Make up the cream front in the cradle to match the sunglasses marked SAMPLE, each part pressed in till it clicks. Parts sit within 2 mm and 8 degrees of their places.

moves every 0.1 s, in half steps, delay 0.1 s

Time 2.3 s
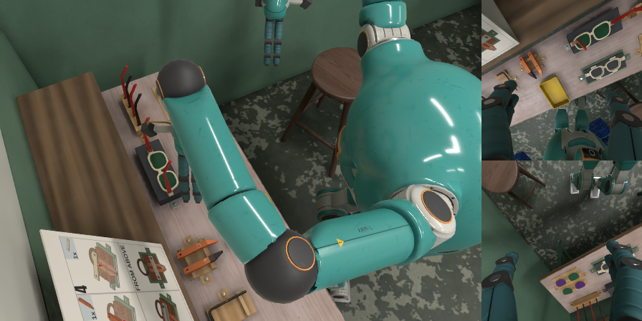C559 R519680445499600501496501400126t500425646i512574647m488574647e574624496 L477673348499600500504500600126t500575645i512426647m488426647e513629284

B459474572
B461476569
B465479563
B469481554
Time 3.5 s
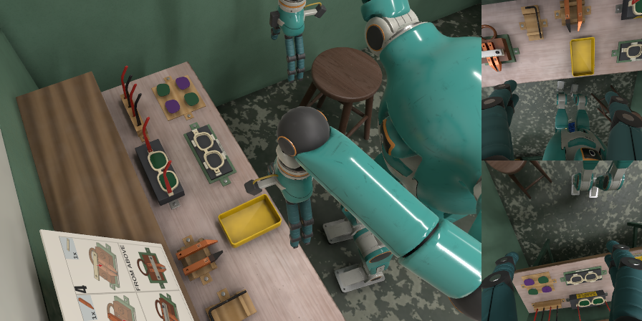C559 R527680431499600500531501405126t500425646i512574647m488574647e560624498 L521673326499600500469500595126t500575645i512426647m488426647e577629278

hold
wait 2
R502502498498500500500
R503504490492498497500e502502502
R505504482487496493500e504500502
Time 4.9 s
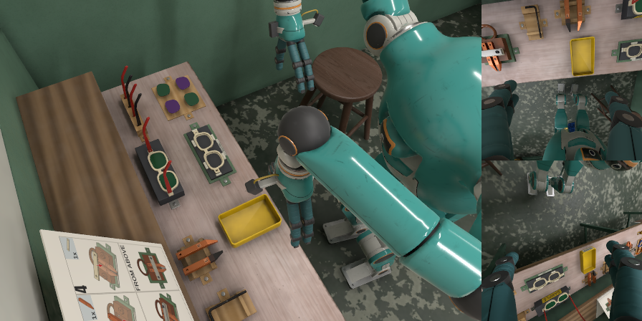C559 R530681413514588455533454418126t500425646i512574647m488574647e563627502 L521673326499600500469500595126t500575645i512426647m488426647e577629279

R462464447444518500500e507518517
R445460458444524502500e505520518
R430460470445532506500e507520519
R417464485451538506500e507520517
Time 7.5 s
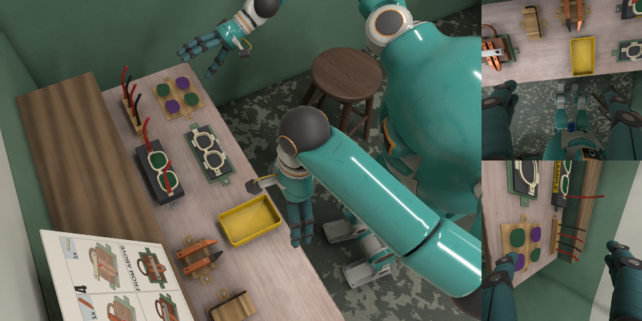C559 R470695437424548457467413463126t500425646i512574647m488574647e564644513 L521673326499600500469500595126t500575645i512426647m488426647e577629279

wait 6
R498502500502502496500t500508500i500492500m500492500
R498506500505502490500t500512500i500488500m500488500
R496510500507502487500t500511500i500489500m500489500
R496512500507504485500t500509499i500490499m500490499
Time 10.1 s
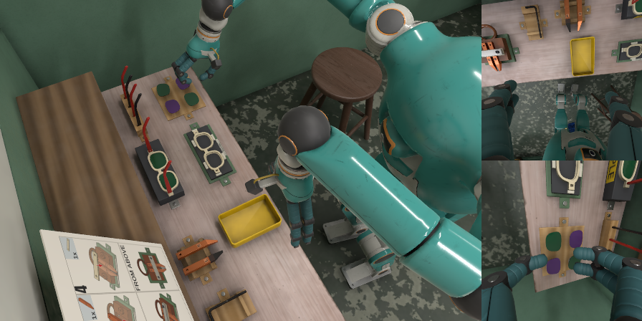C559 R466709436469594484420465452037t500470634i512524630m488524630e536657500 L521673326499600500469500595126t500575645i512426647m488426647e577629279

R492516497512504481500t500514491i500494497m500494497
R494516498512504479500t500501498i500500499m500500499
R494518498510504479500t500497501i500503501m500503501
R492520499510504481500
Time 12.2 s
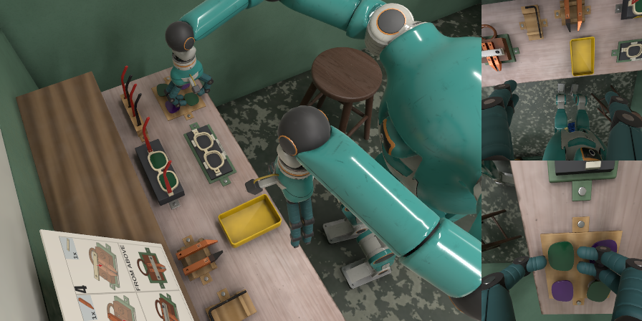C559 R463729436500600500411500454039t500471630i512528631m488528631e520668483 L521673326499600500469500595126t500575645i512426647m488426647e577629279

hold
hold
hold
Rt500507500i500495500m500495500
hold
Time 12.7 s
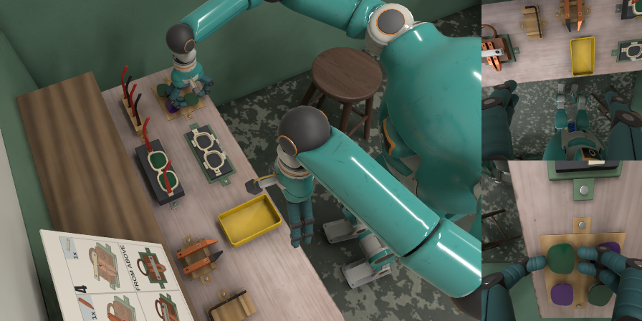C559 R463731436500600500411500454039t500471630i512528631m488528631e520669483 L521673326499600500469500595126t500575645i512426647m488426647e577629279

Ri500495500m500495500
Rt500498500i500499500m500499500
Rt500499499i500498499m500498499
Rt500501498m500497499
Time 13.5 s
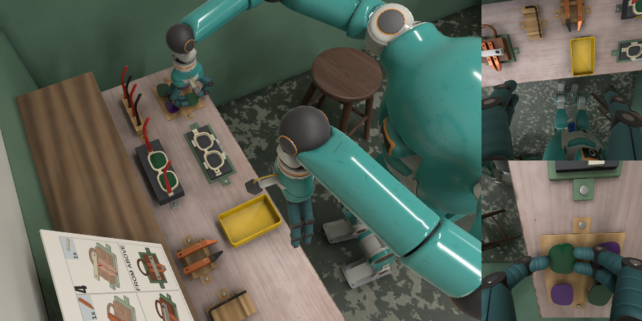C559 R463731436500600500411500454031t500475629i512523630m488523630e520669483 L521673326499600500469500595126t500575645i512426647m488426647e577629279

Ri500497499
R500496500
R500490500
R500476496
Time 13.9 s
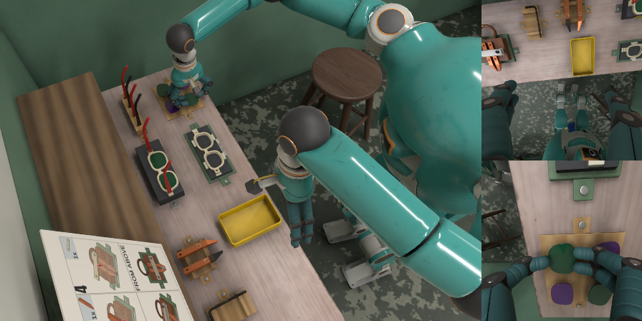C559 R463730436500600500411500454031t500475630i512523630m488523630e520669483 L521673326499600500469500595126t500575645i512426647m488426647e577629279

R503462490
R511464467
R523478434
R531490410
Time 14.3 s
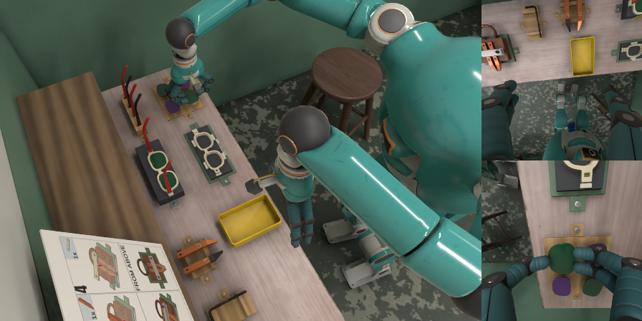C559 R464724433500600500411500454031t500475630i512523630m488523630e520666482 L521673326499600500469500595126t500575645i512426647m488426647e577629279

R534496404e478500454
R536498403e480498452
R536496403
R536498403
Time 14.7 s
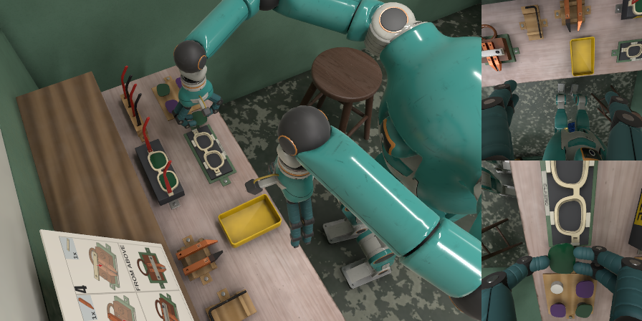C559 R471722413500600500411500454031t500475630i512523630m488523630e515667473 L521673326499600500469500595126t500575645i512426647m488426647e577629279

R536498403
R533498410
R528502422500500502500
R518512445
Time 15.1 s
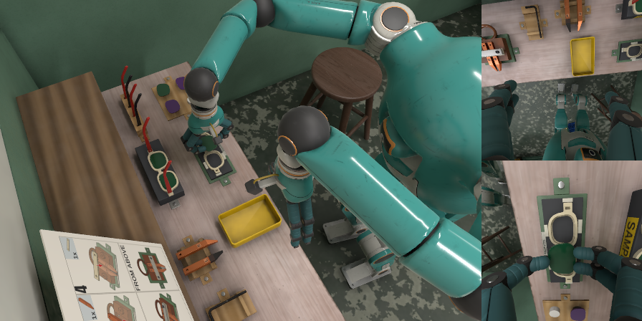C559 R479722390501600500411501454030t500475630i512523630m488523630e510669459 L521673326499600500469500595126t500575645i512426647m488426647e577629279

R510524471
R505524490
hold
R500502500
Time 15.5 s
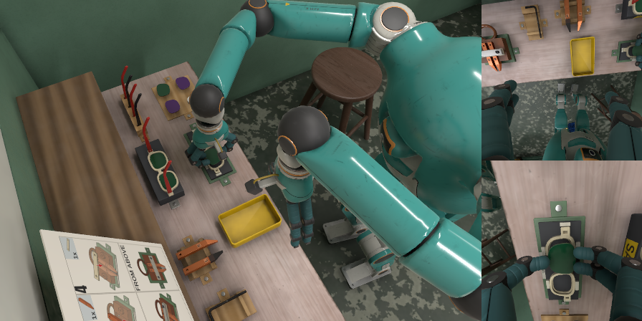C559 R481726384500600500411500454030t500475630i512523630m488523630e509671453 L521673326499600500469500595126t500575645i512426647m488426647e577629279

hold
hold
R502508502e500496502
R504516502
R502516500
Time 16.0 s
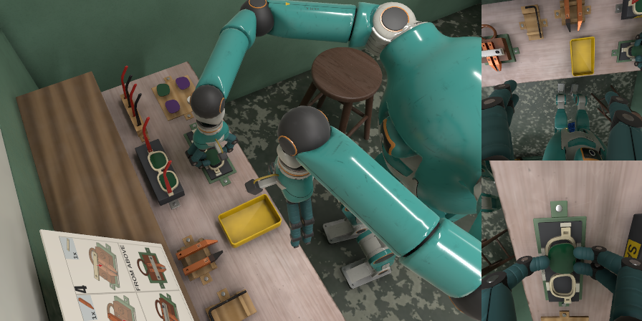C559 R481727384500600500411500454030t500475630i512523630m488523630e509671453 L521673326499600500469500595126t500575645i512426647m488426647e577629279

R500512500
R500508500
hold
hold
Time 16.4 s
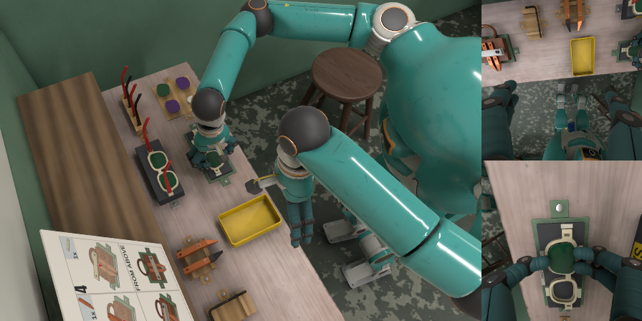C559 R482729384500600500411500454030t500475630i512523630m488523630e509672453 L521673326499600500469500595126t500575645i512426647m488426647e577629279

R502500500
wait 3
Rt500502499i500499500m500499500
Rt500501500i500499500m500499500
Rt500498500i500502500m500502500
Rt500497500i500503500m500503500
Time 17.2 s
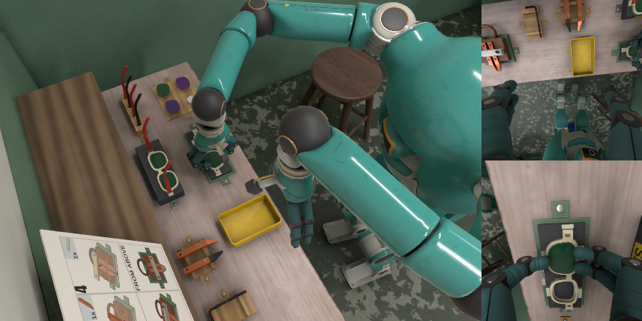C559 R482729384500600500411500454031t500475630i512523630m488523630e509672453 L521673326499600500469500595126t500575645i512426647m488426647e577629279

Rt500497500
Ri500503500m500502500
Rt500499500
hold
R500498500
R500494500
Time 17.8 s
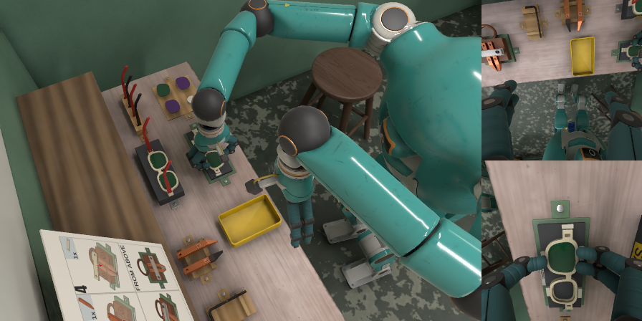C559 R482729384500600500411500454037t500472630i512527630m488526630e509672453 L521673326499600500469500595126t500575645i512426647m488426647e577629279

R500492500t500510500i500492500m500492500
R498492500t500513500i500489500m500488500
Ri500489500m500488500
R498498500t500507500m500495500
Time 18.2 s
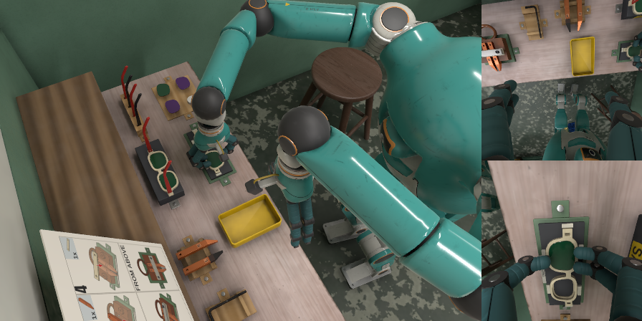C559 R482728384500600500411500454024t500479630i512521630m488520631e509671453 L521673326499600500469500595126t500575645i512426647m488426647e577629279

Rt500504500i500495500m500496500
Rt500499500i500496501m500497500
Rt500501499
Rt500502498i500497499m500496499
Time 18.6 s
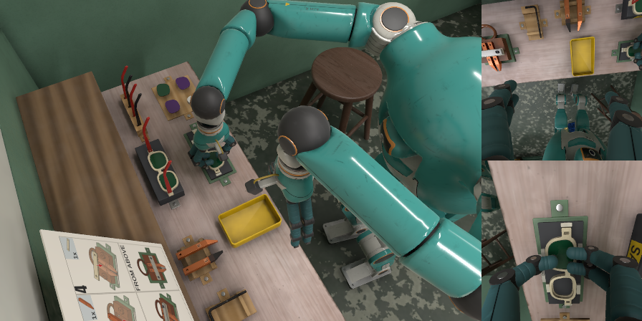C559 R481728384500600500411500454010t500486630i512514630m488513631e509671453 L521673326499600500469500595126t500575645i512426647m488426647e577629279

Rt500502500i500499500m500499500
R500502500
R500508500
R502514500m500501500
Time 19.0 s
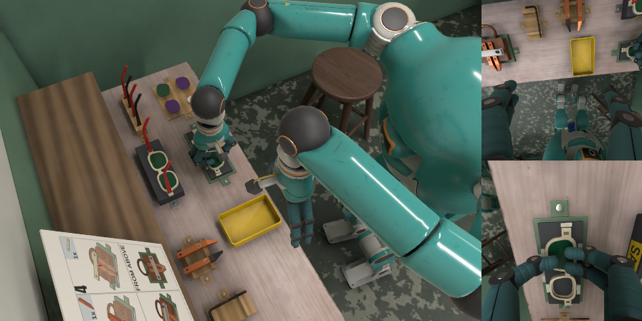C559 R481728384500600500411500454007t500487629i512512631m488511630e509671453 L521673326499600500469500595126t500575645i512426647m488426647e577629279

R502514500
R500514500
R502518502502500498500
R502522502
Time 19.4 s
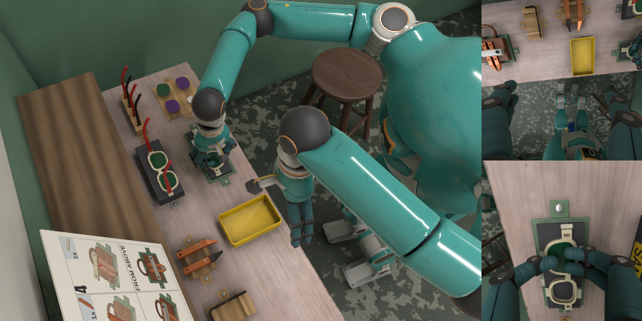C559 R482730384500600500411500454007t500487629i512511630m488511630e509672453 L521673326499600500469500595126t500575645i512426647m488426647e577629279

R502528502t500499501i500501501m500501501
R502528502
Rm500501502
Ri500502502m500502502
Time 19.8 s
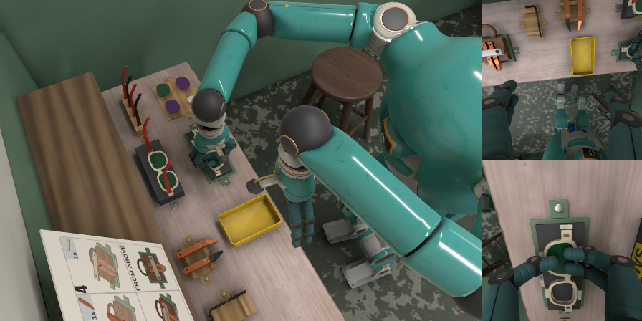C559 R481730384500600500411500454006t500487628i512511629m488511629e509673453 L521673326499600500469500595126t500575645i512426647m488426647e577629279

Rt500502500i500500501m500500501
Rt500504499i500498500m500498500
R502516502t500506498i500497500m500497499
R500494502m500497500
R498472504t500501500i500501501m500500501
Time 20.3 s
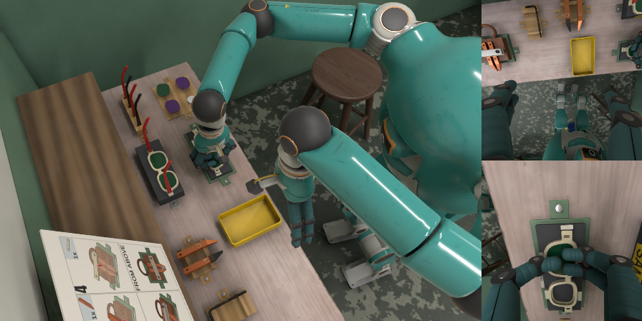C559 R482731384500600500411500454000t500492626i512508627m488509628e509673453 L521673326499600500469500595126t500575645i512426647m488426647e577629279

R494450504t500491502i500509502m500508502
R484452519500502500500t500482503i500517502m500517502
R466470545500504500500t500480504i500518502m500518502
R452486568500508500500e509484543
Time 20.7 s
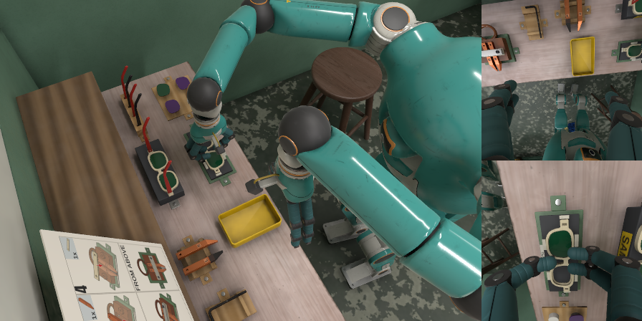C559 R479722387500600501411501455021t500481629i512519630m488518630e509669454 L521673326499600500469500595126t500575645i512426647m488426647e577629279

R448494578500508500500e510484545
R446494580500508500500
R445496582500508500500t500499499
R445496582500510500500t500500499
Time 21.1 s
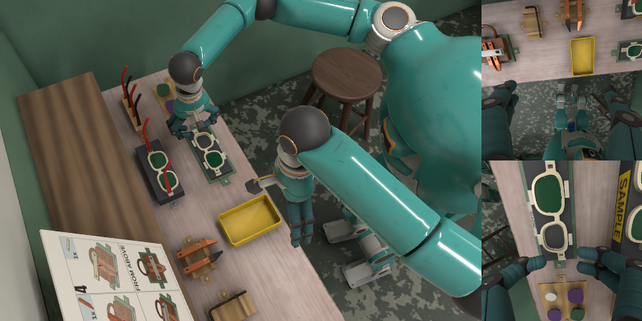C559 R468720404500600500408501461040t500471631i512528631m488528631e511667463 L521673326499600500469500595126t500575645i512426647m488426647e577629279

R443496582500510500500
R443496582500508500500
R443494584500508500500
R445494582500508502500
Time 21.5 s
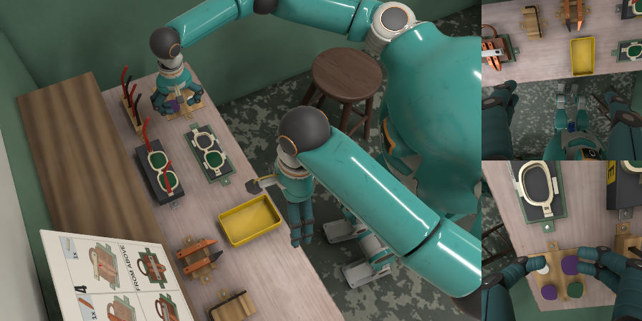C559 R456719422501600500406501467040t500471630i512528631m488528631e513666468 L521673326499600500469500595126t500575645i512426647m488426647e577629279

R446496580500510502500
R448500578502510502500
R452508570502508500500
R466520547
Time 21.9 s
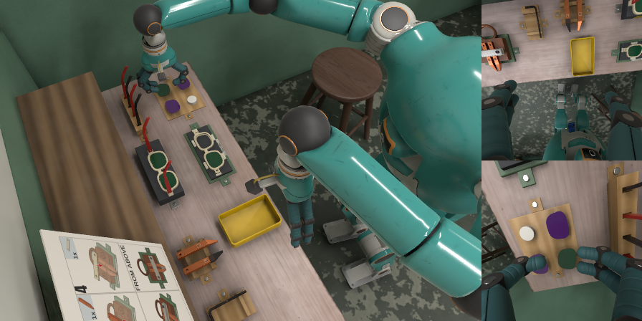C559 R444719440501600500404500473040t500471630i512528631m488528631e513667468 L521673326499600500469500595126t500575645i512426647m488426647e577629279

R482528521500502502500
R496526506
Re502498506
hold
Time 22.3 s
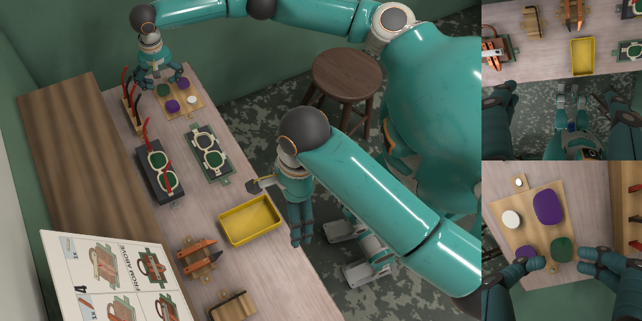C559 R441724445500600500403500475040t500471630i512528631m488528631e512669466 L521673326499600500469500595126t500575645i512426647m488426647e577629279

hold
hold
R498514502
R498526502
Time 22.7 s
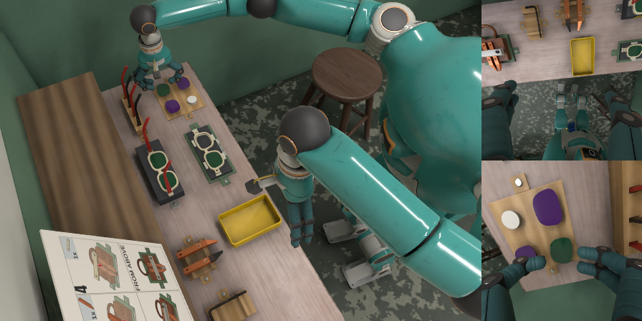C559 R441724444500600500403500475040t500471630i512528631m488528631e513668466 L521673326499600500469500595126t500575645i512426647m488426647e577629279

R500526500
R500520500
R500518500
R500516500
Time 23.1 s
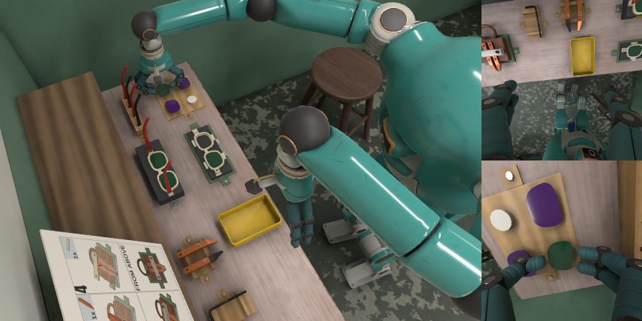C559 R441729445500600500403500475040t500471630i512528631m488528631e512671466 L521673326499600500469500595126t500575645i512426647m488426647e577629279

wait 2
R500500500
hold
Rt500505500i500496500m500496500
Ri500495500m500495500
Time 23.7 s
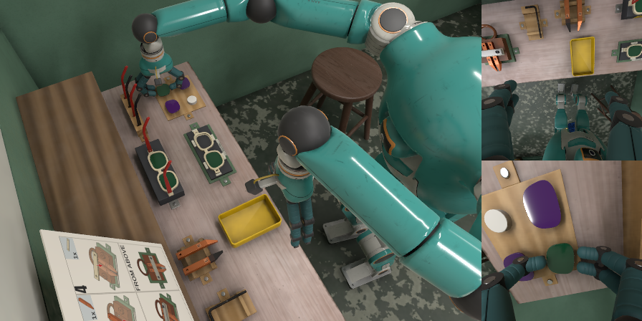C559 R441731445500600500403500475040t500471630i512528631m488528631e512672466 L521673326499600500469500595126t500575645i512426647m488426647e577629279

Rt500505500i500495500m500495500
Ri500495500m500495500
Rt500499500i500499500m500499500
Rt500501499i500499499m500498499
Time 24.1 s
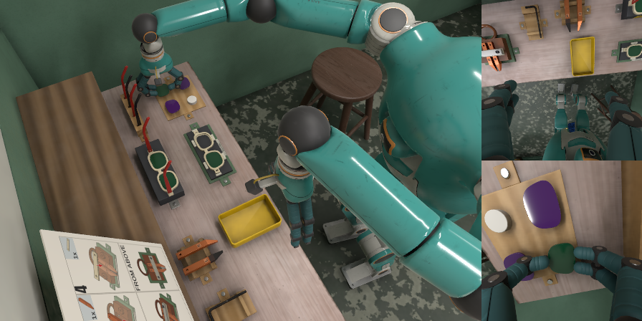C559 R441731445500600500403500475031t500475630i512523631m488523631e512672466 L521673326499600500469500595126t500575645i512426647m488426647e577629279

Rt500501498
Rt500504498i500497499m500497499
hold
hold
R500494500
